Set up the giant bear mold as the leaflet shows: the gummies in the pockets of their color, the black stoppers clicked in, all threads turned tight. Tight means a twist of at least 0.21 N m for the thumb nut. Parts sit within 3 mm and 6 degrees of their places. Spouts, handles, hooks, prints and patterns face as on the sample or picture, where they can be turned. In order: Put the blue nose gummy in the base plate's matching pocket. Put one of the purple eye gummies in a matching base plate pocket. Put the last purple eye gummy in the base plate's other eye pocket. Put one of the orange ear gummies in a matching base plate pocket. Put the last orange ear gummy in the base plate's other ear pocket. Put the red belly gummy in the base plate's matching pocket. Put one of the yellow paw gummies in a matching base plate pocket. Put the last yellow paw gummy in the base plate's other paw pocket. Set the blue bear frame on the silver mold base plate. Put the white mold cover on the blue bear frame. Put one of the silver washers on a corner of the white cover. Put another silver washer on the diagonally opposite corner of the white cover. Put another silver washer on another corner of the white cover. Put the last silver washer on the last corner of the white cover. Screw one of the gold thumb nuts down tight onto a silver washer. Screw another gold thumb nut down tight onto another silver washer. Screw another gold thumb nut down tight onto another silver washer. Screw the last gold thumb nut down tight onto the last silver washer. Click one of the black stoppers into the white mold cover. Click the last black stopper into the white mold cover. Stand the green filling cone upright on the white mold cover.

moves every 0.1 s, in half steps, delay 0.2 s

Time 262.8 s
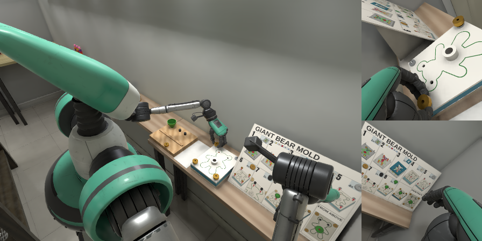C537 R561611315500600500583500555096t515488623i521606624m504606625r487607622l472604602e512626254 L541686444501600500432501574019t517470624i524436625m506435625r490458556l478458551e444639453

Lt500501500i500499500m500499500
L500498500500470500500t500501500m500499500
L500498500500426500500t500502500i500498500m500498500
L499500499500398500500t499502500i500498500m500498500e434534510
L497500497499390499500i500498500e451540493
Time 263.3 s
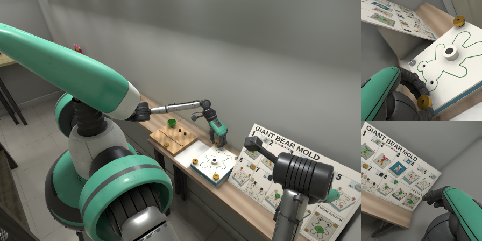C537 R561611315500600500583500555096t515488623i521606624m504606625r487607622l472604602e512626254 L541686444500600500423500564023t518472624i524434625m506434625r490458556l478458551e439641454

L500500497499388499500t500501500
L500500497500386500500t499501500r500501502l500501501
L503500497500384500500m500499500r500503503l501503503
L501500499500382500500t498501500r500502506l500502505
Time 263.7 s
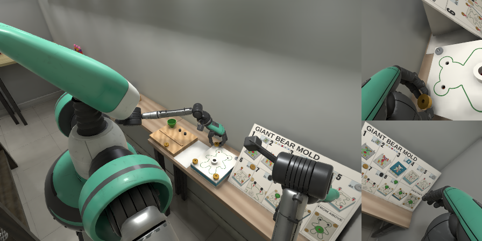C537 R561611315500600500583500555096t515488623i521606624m504606625r487607622l472604602e512626254 L541686444501600499400501494026t517473624i524432625m506432625r490458556l478458551e433648451

L500500500501382501500
L500500500501382501500t499501500i500499500r500500503l500500503e575506436
L501500499501382501500t499501500r500500502l501501502
L501500499501384501500r500500502l501501502
